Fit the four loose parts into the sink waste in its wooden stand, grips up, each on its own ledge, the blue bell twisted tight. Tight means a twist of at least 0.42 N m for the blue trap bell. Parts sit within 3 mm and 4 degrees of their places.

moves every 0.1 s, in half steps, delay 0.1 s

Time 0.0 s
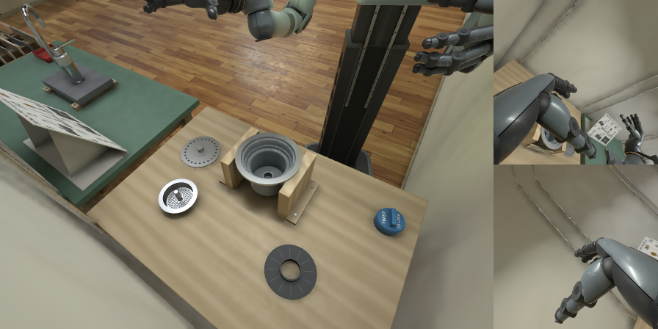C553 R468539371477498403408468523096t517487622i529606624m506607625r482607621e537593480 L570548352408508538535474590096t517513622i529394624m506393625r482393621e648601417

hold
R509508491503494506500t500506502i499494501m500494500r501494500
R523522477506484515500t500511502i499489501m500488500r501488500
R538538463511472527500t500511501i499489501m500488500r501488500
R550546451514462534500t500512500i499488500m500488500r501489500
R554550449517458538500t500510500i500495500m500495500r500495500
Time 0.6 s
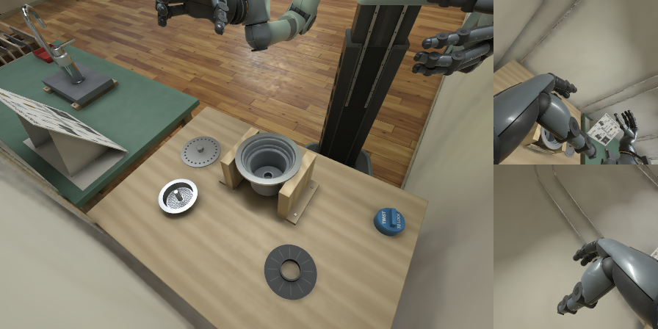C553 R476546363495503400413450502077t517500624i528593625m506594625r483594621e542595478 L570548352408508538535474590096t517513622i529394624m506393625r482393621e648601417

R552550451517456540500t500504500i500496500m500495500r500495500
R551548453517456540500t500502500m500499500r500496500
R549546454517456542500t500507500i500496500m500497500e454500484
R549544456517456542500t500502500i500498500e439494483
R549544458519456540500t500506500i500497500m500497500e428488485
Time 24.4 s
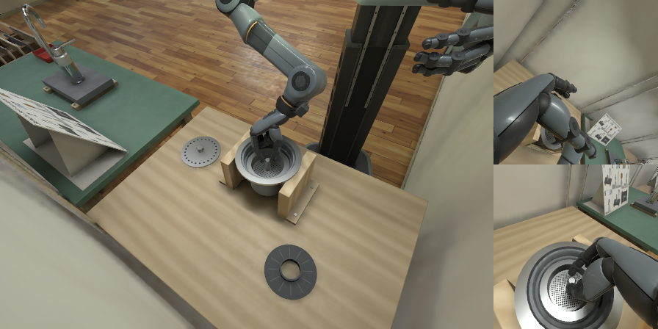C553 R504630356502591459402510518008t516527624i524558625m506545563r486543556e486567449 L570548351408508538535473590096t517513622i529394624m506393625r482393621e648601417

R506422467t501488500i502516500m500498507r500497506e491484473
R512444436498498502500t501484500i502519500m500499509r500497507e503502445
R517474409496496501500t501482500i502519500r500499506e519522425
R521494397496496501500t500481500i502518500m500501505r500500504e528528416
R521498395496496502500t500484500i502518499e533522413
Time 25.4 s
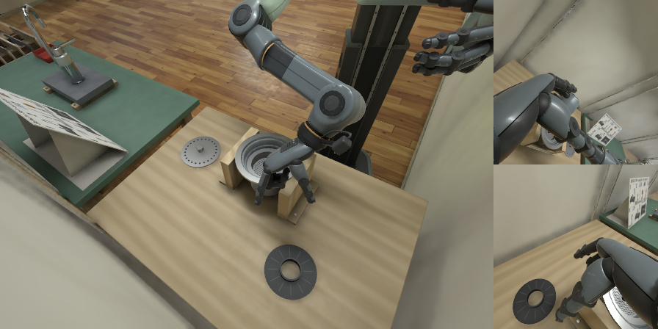C553 R512619310502590456401508512069t517488622i529603624m506544575r487540567e500571411 L570548352408508538535473590096t517513622i529394624m506393625r482393621e648601417

R516550421494496501500e552504445
R513574442494496501500e550512461
R507590463494496501500e547518474
R503600475e550520480
R501596480496498501500e554518479
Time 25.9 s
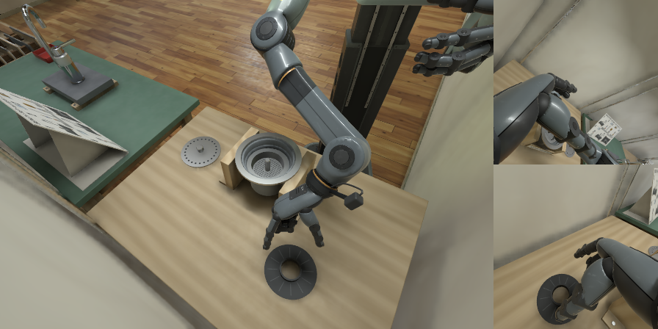C553 R515638295503588453401508508068t517489622i529603624m506544575r487540567e514574399 L570548352408508538535474590096t517513622i529394624m506393625r482393621e648601417

R502578488e544516484
R501556496498498500500
R500530500
hold
hold
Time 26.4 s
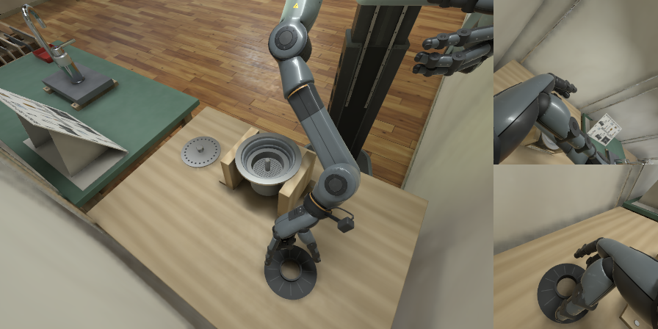C553 R516651293503588452401507507068t517489622i529603624m506544575r487540567e522577397 L570548352408508538535473590096t517513622i529394624m506393625r482393621e648601417

hold
hold
hold
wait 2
R499520492t500511502i499492501
R498538486498500502500i499486501
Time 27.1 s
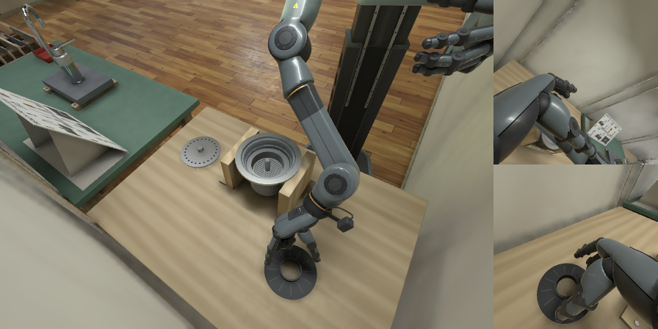C553 R515653292503588452401508507066t517490622i529602625m506544575r487540567e523577396 L570548352408508538535474590096t517513622i529394624m506393625r482393621e648601417

R501542490t500509501
R499540496t500505500i500496500
R500530498t500504500i500498500
R500518500t500502500i500497500
Rt500506501i499492500m500500498r500500499
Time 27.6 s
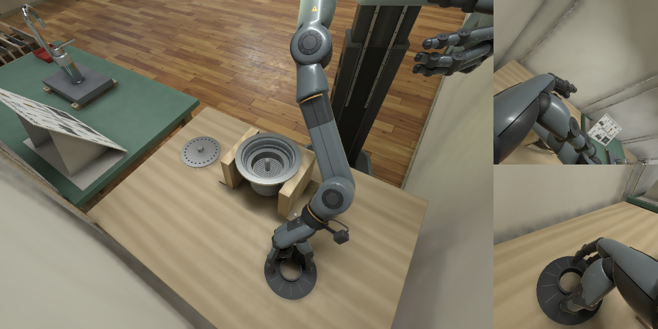C553 R515662291503587451400507507049t517502624i527589625m506544575r487540567e535578392 L570548351408508538535473590096t517513622i529394624m506393625r482393621e648601417

Rt500502500i500499500m500500501r500501500
Rt500501500i500502500m500500501r500500501
Rm500500501r500500501
Rt500501500i500497500
Rt500506500i499491500
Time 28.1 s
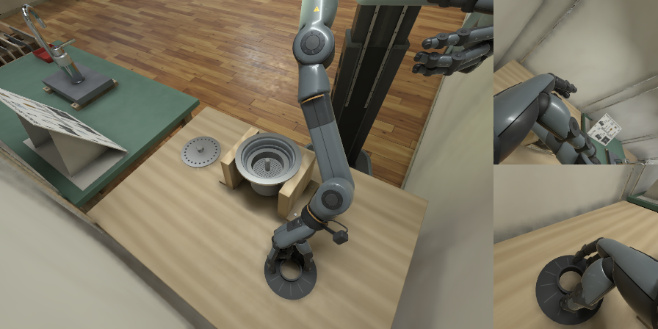C553 R515662291502587451400507507046t517504624i527588625m506544575r487540567e535578392 L570548351408508538535473590096t517513622i529394624m506393625r482393621e648601417

Rt500510500i499489500
Rt500510500i500496500
Rt500503500i500499500
Rt500499500i500496499m500500499r500500499
Rt500503500i499489499m500500497r500500497
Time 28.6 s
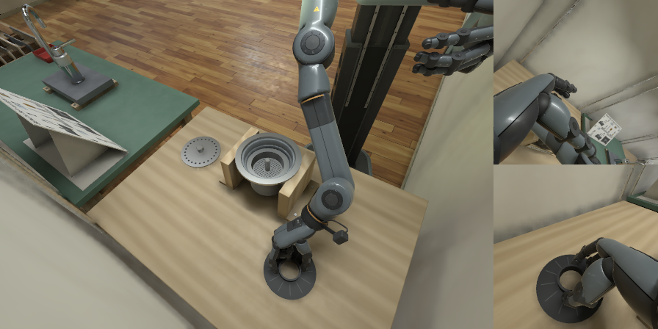C553 R515662291502587451400507507034t517511624i527580625m506544575r487540567e535578392 L570548351408508538535473590096t517513622i529394624m506393625r482393621e648601417

Rt501507499i499487498
R500498500t501510499i499491499m500500497r500500497
R500478502t501514499i499489499m500500497r500500497
R501452504500502500500t501514499i499489498m500500497r500500497
R497424508500504500500i499488498m500500497r500500497
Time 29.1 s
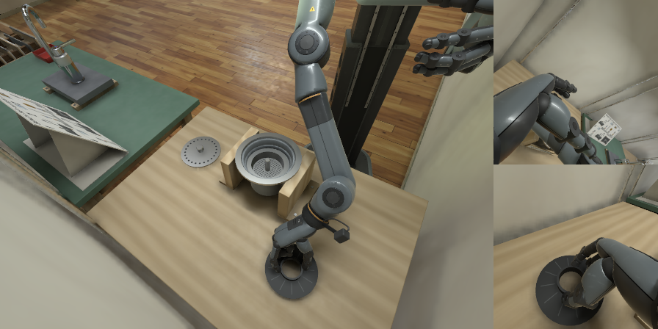C553 R516657291502587451400507507032t516511624i526576625m506544570r487540562e529578394 L570548351408508538535473590096t517513622i529394624m506393625r482393621e648601417

R498406514500504500500i499487498m500500497r500500497e422486524
R497398521500506500500e428482523
R497398523500506500500t503513499m500500497r500501497e442482521
R497402527502508500500e452484522
R496406535502508500500m500500497e456486522
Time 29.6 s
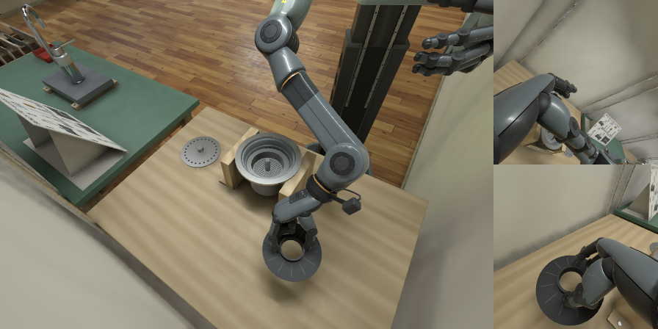C553 R515631297499587451401507513032t516511624i526576625m506544566r487541558e511574401 L570548351408508538535473590096t517513622i529394624m506393625r482393621e648601417

R491428556500508500500t502512499m500501498r500501499
R486456578500510500500
R486478595500510500500
R485492601502510500500e459506572
R485500601502508500500e461502573
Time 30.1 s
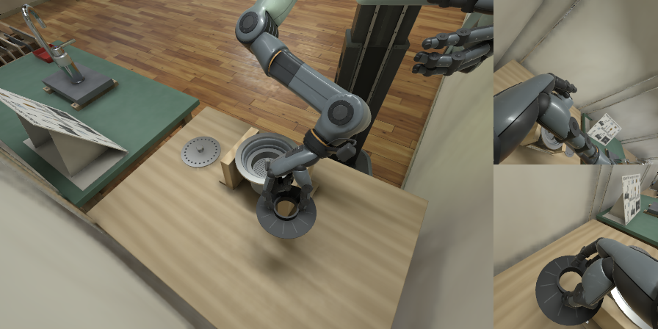C553 R511620321495587451403507522033t516511624i526576625m506545564r487542557e499575417 L570548352408508538535474590096t517513622i529394624m506393625r482393621e648601417

R485502601502508500500e465500577
R483502603500508500500e468496581
R483502603500508500500
R485502601502508500500e491510590
R486504593502508500500e512526595
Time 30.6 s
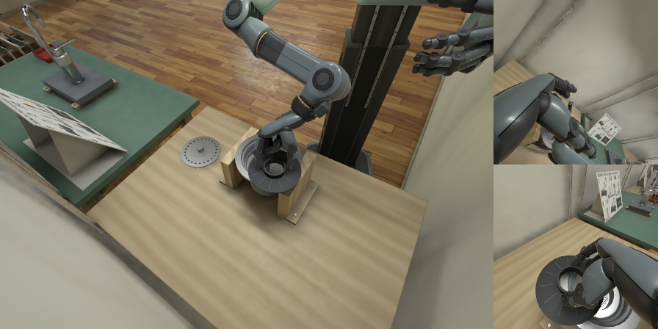C553 R507620348492587452404507529033t516511624i526576625m506545564r487542557e492575440 L570548352408508538535473590096t517513622i529394624m506393625r482393621e648601417

R489510574e520526582
R492510549500504502500e519520558
R497508523e514512529
R499504506
hold
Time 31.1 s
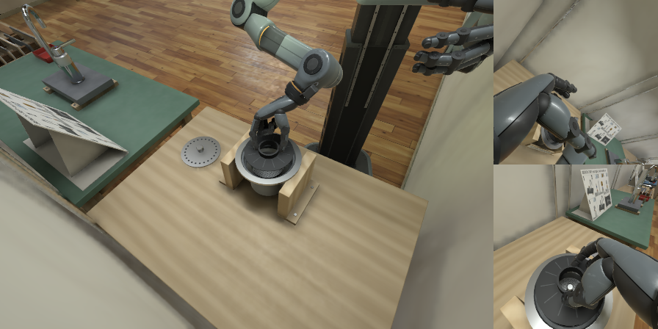C553 R505622357491587452405507531033t516511624i526576625m506545564r487542557e496579453 L570548352408508538535474590096t517513622i529394624m506393625r482393621e648601417

hold
R500520500e513512506
R498540500e524524513
R498546502e522520511
R498542500
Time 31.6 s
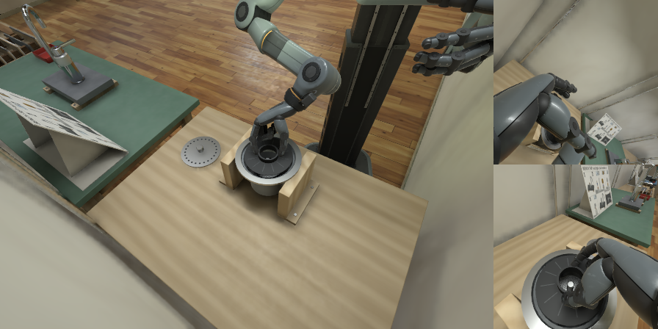C553 R505630357491587453405506531033t516511624i526576625m506545564r487542557e500582455 L570548352408508538535473590096t517513622i529394624m506393625r482393621e648601417

R500532500
R500520502
R500510502
hold
hold
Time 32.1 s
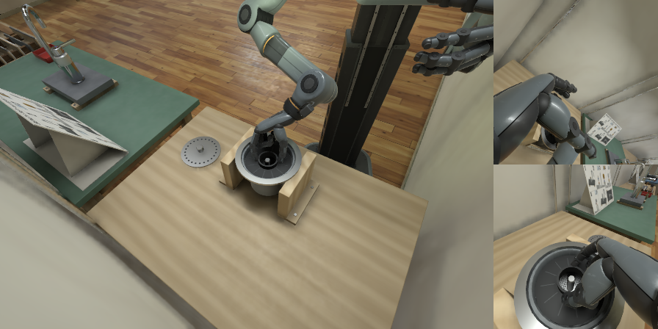C553 R505634357491587452405506531033t517511624i526576625m506545564r487542557e501583455 L570548352408508538535473590096t517513622i529394624m506393625r482393621e648601417

hold
R500500500t502509500i499491499
R500498500t501503500i500497500
Rt500499500i500501500
R500492500t500499500i500501500
R500472500t500498500i500502500
R496450502t500498500i500502500
R478436515496502501500t500495500i501507500m500500502r500499501e478476519
R455432530492506501500t500490500i501513500m500499505r500499505e471464540
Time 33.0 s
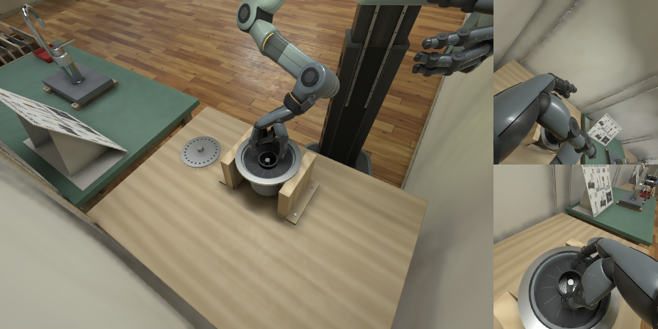C553 R504626358491587452405507531038t516508624i526579625m506545564r487542557e498581457 L570548351408508538535473590096t517513622i529394624m506393625r482393621e648601417

R433456545490508499500t500492500m500498507e478458565
R416484555490508499500t501496500m500499507r500499506e501468589
R409498562488508502500m500500506r500499505e514470595
R409500562488508503500r500499504e528478591
R409502562488508503500t500501500r500500503e529476583
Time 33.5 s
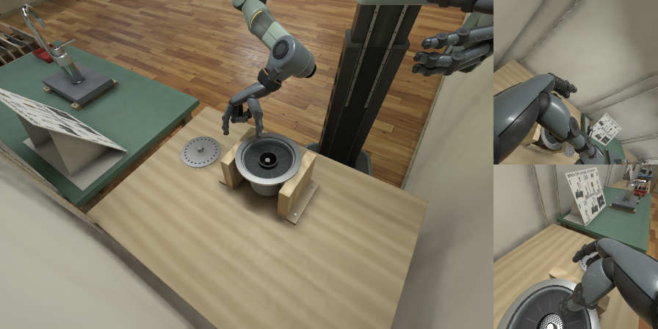C553 R481618373487582444408510537051t517500624i528591625m506544574r487540565e499572479 L570548352408508538535474590096t517513622i529394624m506393625r482393621e648601417

R411510562488508502500m500500501e538484574
R416532557486510502500e548500558
R422554552486510504500e557520539
R431572547488510503500e561536522
R439582542488508502500e567548506
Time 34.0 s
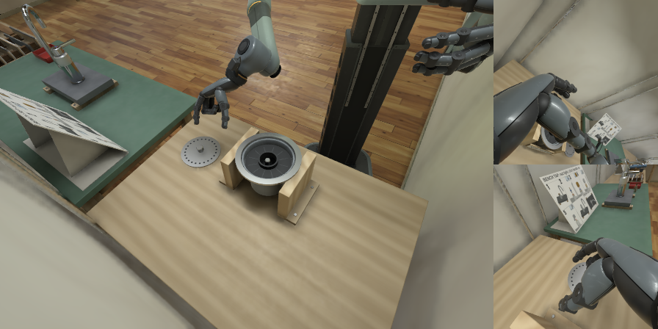C553 R460626387481575437410513542050t517501624i528591625m506544574r487540567e512573493 L570548352408508538535474590096t517513622i529394624m506393625r482393621e648601417

R446588537488508502500e560548494
R454588532490506501500e556550481
R469576522494506501500e545544476
R485556512496504501500e535534475
R496530502e522522483
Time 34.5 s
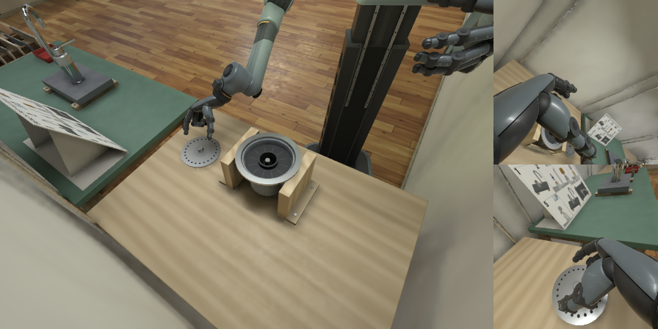C553 R448647395477570432412516546050t517501624i528591625m506544575r487540567e524584489 L570548352408508538535473590096t517513622i529394624m506393625r482393621e648601417

hold
hold
hold
R496520497t500502500i500499500
R491538495t500507500i500493500e515522474
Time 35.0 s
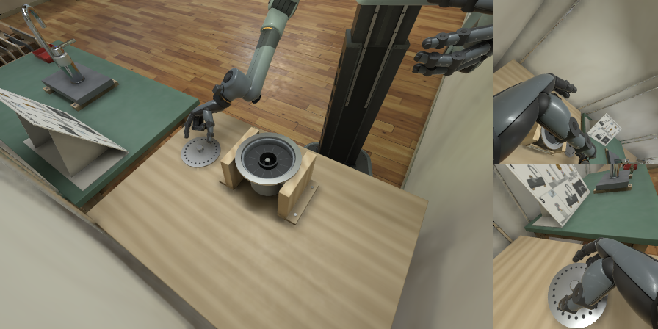C553 R447650395477570432413516546050t517501624i528591625m506544575r487540567e526586487 L570548352408508538535473590096t517513622i529394624m506393625r482393621e648601417

R494544497t500511500i499490500e526530466
R498542498t500511500i499490500e523524473
R500532500t500510500i499490500e512514480
R500520500t500509500i499489500e505506489
Rt500508500i499488500
